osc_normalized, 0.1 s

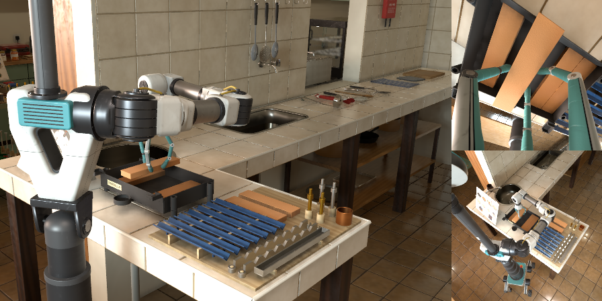R 528 -63 118, 0 0 -100, -51 -86 0, 59, tips 0 -45 199, 26 17 199, -26 17 199. Base. Camera -1114 -669 743, 93 20 -31, 21 -98 2

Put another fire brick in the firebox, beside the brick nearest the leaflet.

[0.000, 0.000, 0.000, 0.000, 0.000, 0.000, 0.50, 0.000, 0.000, 0.000, 0.000, 0.000, 0.000, 0.000, 0.000, 0.000, 0.000, 0.000, 0.000]
